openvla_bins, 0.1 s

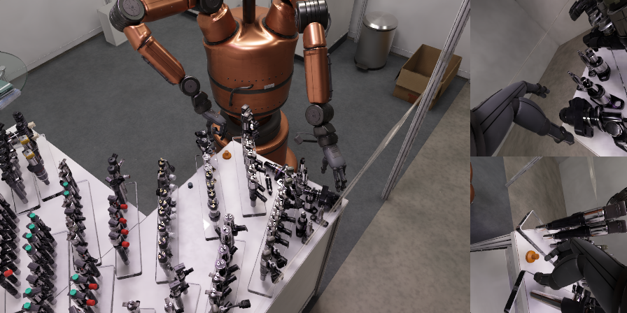R -69 -72 1448, -9 85 53, 97 19 -13, 16, tips 12 19 104, 13 60 105, 5 37 62, -8 34 55. L 311 74 1268, 8 78 61, -39 -54 74, 81, tips 13 8 104, 20 -87 105, 5 -87 105, -8 -34 56. Camera 1884, -3 -66 -75

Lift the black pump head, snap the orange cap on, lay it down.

132 132 129 120 128 125 52 128 128 128 128 128 128 128 128 128 128 128 128 128 133 131 129 129 128 255 128 128 128 128 128 128 128 128 128 128 128 128
